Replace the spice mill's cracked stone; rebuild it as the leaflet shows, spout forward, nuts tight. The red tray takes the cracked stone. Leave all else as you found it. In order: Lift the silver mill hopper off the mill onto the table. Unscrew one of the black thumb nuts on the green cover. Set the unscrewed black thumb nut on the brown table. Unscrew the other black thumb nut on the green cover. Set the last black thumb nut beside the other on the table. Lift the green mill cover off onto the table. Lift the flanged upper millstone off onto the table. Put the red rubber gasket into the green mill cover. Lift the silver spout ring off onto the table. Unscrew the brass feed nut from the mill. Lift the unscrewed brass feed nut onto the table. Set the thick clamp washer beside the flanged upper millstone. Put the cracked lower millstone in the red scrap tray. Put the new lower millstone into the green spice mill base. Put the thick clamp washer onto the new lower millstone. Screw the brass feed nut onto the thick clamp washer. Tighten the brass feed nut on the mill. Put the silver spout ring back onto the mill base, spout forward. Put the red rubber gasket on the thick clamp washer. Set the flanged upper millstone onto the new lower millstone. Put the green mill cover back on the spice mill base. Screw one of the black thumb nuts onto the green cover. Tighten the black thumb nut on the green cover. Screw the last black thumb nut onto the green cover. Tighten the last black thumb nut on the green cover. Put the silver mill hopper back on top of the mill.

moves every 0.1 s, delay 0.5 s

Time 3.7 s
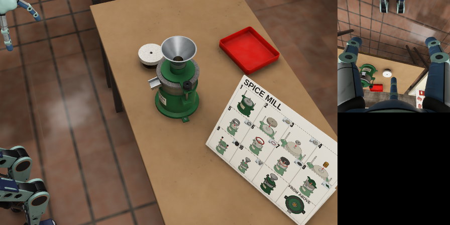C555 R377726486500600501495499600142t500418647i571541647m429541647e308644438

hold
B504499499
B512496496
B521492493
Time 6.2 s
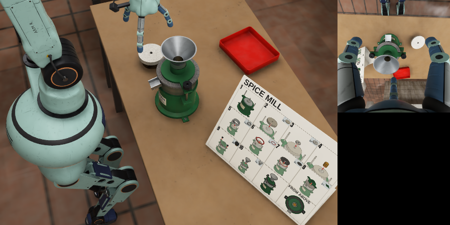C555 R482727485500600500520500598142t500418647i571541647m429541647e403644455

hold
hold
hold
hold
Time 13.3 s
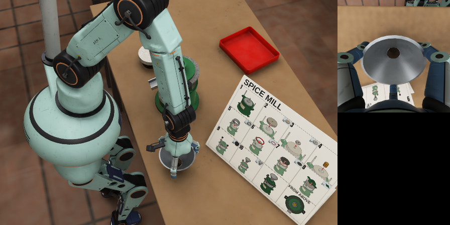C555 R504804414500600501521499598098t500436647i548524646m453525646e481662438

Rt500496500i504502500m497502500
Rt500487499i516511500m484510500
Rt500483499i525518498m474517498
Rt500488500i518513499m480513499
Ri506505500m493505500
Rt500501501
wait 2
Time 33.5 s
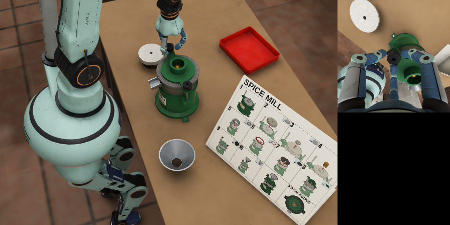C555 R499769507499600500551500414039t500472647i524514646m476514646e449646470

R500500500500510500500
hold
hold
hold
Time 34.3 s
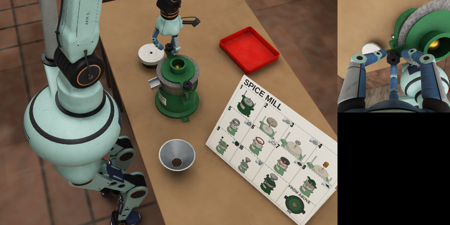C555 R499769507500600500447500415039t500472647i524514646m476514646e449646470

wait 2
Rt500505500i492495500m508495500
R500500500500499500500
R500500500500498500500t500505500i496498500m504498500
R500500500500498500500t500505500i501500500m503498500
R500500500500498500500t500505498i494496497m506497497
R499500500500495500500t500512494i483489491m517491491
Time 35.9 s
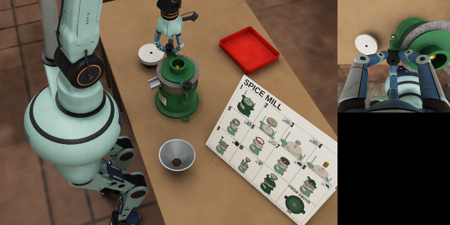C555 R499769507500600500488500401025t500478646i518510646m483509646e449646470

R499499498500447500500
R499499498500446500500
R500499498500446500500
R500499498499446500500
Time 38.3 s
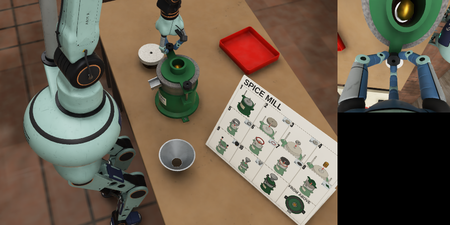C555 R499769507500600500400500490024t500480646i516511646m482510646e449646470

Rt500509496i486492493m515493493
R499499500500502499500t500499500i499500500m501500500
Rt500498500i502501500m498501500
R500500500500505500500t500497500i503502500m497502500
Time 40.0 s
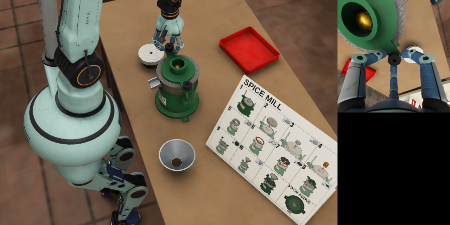C555 R500769507501600500443501582038t500473646i523514647m477514647e449646470

R500500500500554500500
R500500500500552500500
R499500499500553500500
R499500499500553500500
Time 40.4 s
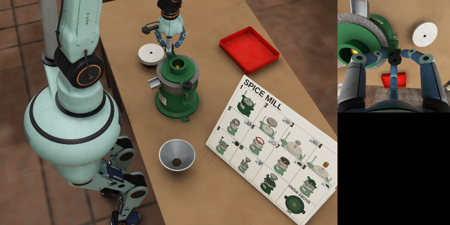C555 R500769507500600500519500598038t500472646i523514647m477514647e449646470

R499500500500554500500
R500500500501552500500
R500500500501553500500
R499500500500552500500
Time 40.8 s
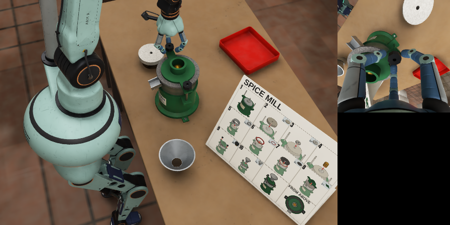C555 R500769507500600500584500554039t500472646i523514647m477514647e449646470

R499500501500553501500
R499500501500553500500
R500500500500553500500
R500500500500554500500
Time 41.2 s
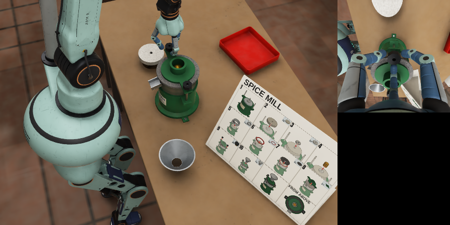C555 R500769507500600500597500476039t500472646i523514647m477514647e449646470

R500500501500553500500
R500500501500553500500
R500500501500549500500
R500500500500529500500
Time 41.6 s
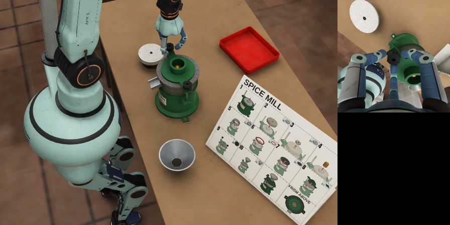C555 R499769507500600500550500413039t500472646i523514647m477514647e449646470

R500500500500510500500
hold
hold
R500500500500499500500t500505500i496497500m504497500
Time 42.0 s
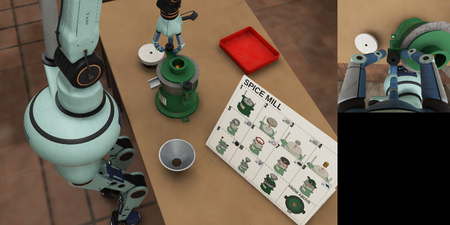C555 R499769507500600500472500404039t500472646i523514647m477514647e449646470

R500500500500498500500t500510500
R500500500500498500500t500504500i496497500m504498500
R500500500500498500500t500499500i495497500m504498500
R499500500500498500500t500502500i499499500m501500500
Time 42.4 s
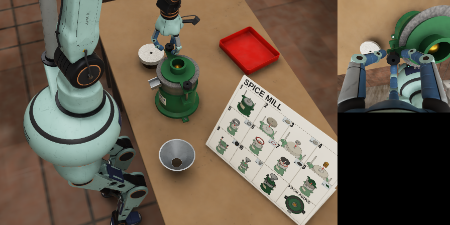C555 R499769507500600500455500411039t500472646i523514647m477514647e449646470

R499500500500495500500t500509497i492495496m508495496
R500500500500479500500t500514495i486492492m513492493
R500500499500462500500
R499500499500453500500t500514494i484490491m514492492
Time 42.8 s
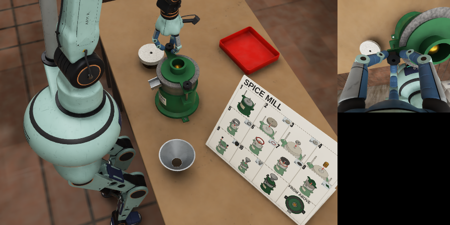C555 R499769507500600500457500409029t500477647i520512647m481511647e449646470

R499500499500450500500t500516493i482489490m517491491
R499500498500449500500t500518491i480487488m519490489
R499499498500448500500t500520490i477486486m521488487
R500499498499448500500t500522489i475485484m523487486
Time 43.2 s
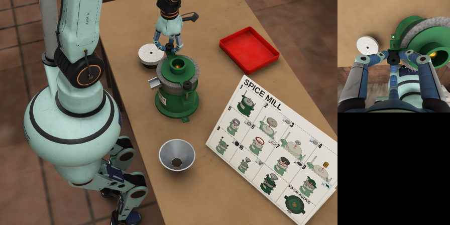C555 R499769507500600500479500402026t500479647i518511646m483510646e449646470

R500499498499448500500
R500499498500448500500m522487486
R500499498500448500500i474485484m521486486
R500499499500447500500
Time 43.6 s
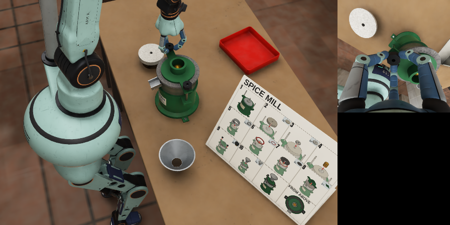C555 R499769507500600500553500415025t500479646i519511646m484510645e449646470

R500499499500448500500
R501499498500448500500
R501499498500448500500
R501499499500448499500
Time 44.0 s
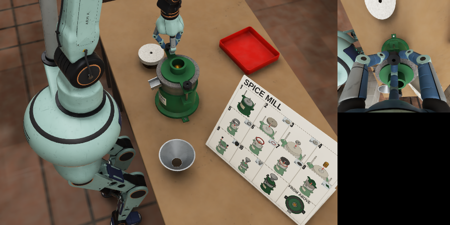C555 R500769507500600500598500478024t500479646i519510646m485510645e449646470

R501499499500448499500
R501499499500447500500
R501499499499448500500
R501499499500449499500
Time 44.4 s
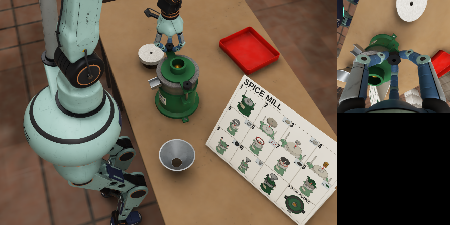C555 R500769507500600500584500554024t500480646i519511646m485511645e449646470

R501499499500447499500
R501499500500448499500
R501499500500448500500m521484485
R500499500500448500500
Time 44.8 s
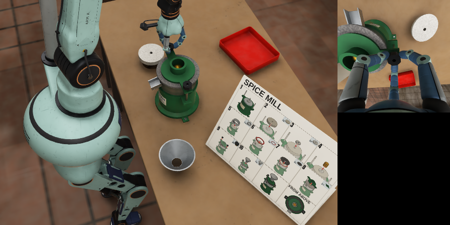C555 R500769507499600500521500598024t500480646i519511646m485511645e449646470

R500500500500448499500
R500499500500449499500
R500499500500448500500
R500500500500447500500
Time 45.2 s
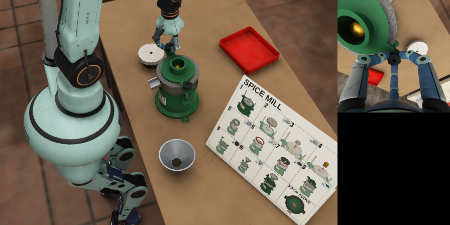C555 R500769507500600500445500583024t500481646i518512646m484511645e449646470

R500499500500451500500
R499498500500470500500
R500498500
R500499500t501518490i478486486m520487488
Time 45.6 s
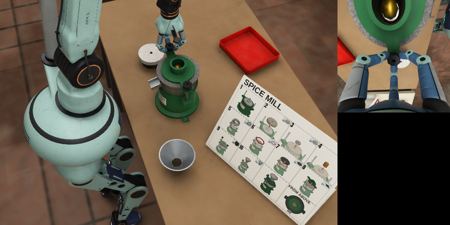C555 R500769507500600500402500520024t500480646i518512646m483510646e449646470

Rt501514493i482488490m516490492
R500500500500500500500
hold
R500498500i484490491m514491492
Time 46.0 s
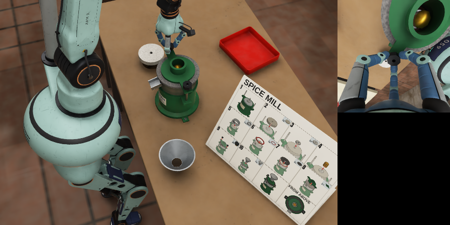C555 R499768508500600500407500464024t500480646i518512646m483510645e449646470

R500490500t501512494i487491493m512492494
R500482500t501511495i488492494m511493495
R504479502500503500500t501510496i489492495m509494496
R509481505500508500500i490493495
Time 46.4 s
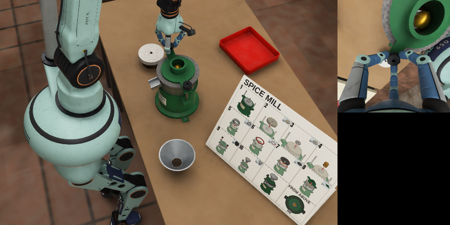C555 R499768508500600500407500464025t500480646i518511646m483511646e449646470

R515490509500512500500t501509496
R519500511500515500500m508495496
R521507512500517500500i491493495
R521510513500518500500
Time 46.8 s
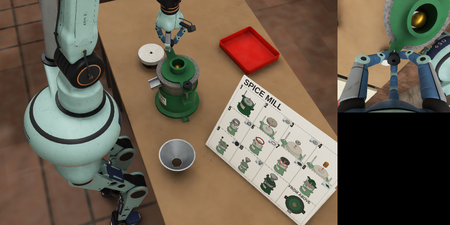C555 R500762508500600500407500464025t500480646i518512646m483511646e446645468

R521513513500518500500
R521515512500517500500t501508497m507495497
R520517512500517500500i491494496
R520519512500518500500
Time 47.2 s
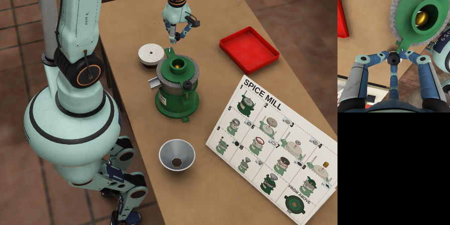C555 R507760511500600500401500483026t500479646i518512646m483511646e448646469

R521521512500517499500
R521524512500517499500
R520527512500517499500t501510496i490493495m509495496
R521531512501517499500t501511495i488492494m510494495
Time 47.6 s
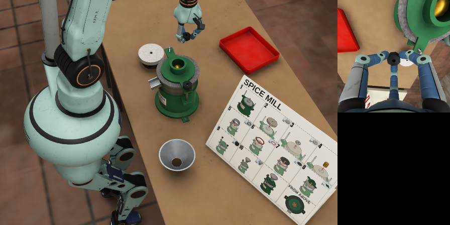C555 R516765517500600500401500510026t500479646i518511646m483511646e458649476

R520536512501517500500t501512495i487492494m512493495
R519541511500517500500
R516545509500513499500
R512547507500510499500m511493494
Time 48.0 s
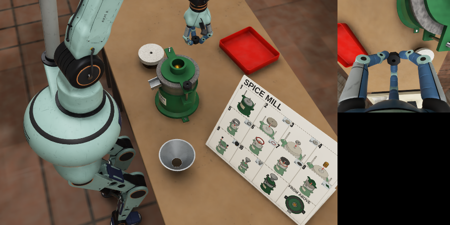C555 R525776522500600499407500536026t500479646i518512646m483511646e469656484

R506544505501506499500
R502538502501502499500
R500528500
R500518500
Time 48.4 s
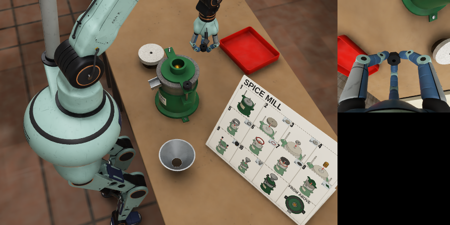C555 R534792527499600499419500559025t500480646i518512646m483511646e482666492

R500513500t501509496i489493495m509494496
R500509500t501508497i491494496m507495497
R500505500
hold
